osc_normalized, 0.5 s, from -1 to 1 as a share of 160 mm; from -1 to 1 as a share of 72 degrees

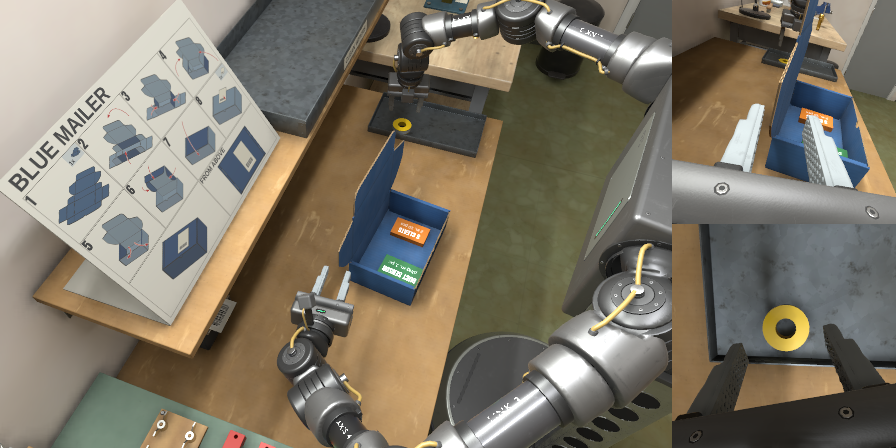R 664 -390 93, 9 -22 -97, -91 -41 1, 67. L 528 251 189, 24 -96 -14, -97 -24 0, 35. Base. Camera 269 705 1073, 29 -52 -80, -87 -50 0

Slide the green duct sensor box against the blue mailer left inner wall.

[0.001, 0.002, -0.073, 0.000, 0.000, 0.000, -0.22, 0.000, 0.000, 0.000, 0.000, 0.000, 0.000, 0.36, 0.000, 0.000, 0.000]
